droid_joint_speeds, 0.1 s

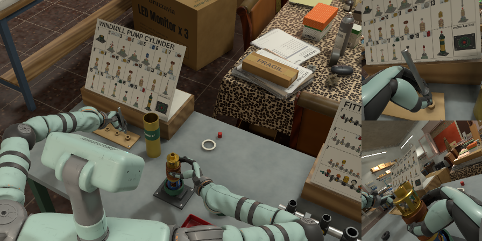R joints 34 69 -57 124 137 26 -5, 466 -124 146, 23 95 -22, 97 -24 0, 40, tips 14 14 104, 20 67 105, 6 67 105. L joints 90 38 -106 59 91 -18 78, 699 104 87, 8 -52 -85, -99 -15 -1, 13, tips 13 -27 104, 20 -53 105, 5 -52 104. Torso joints 260. Base. Camera -414 -245 1214, 72 8 -69, 10 -100 -1

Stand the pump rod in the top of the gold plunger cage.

[0.00, 0.00, 0.00, -0.01, 0.00, -0.01, 0.01, 0.68, 0.000, 0.000, 0.000, 0.000, 0.000, 0.000, 0.000, 0.000, 0.000, 0.39, 0.56, 0.02, 1.14, -0.18, -0.14, 0.12, 1.00, 0.000, 0.000, 0.000, 0.000, 0.000, 0.000, 0.000, 0.000, 0.000, 0.000, 0.000, 0.000, 0.00]
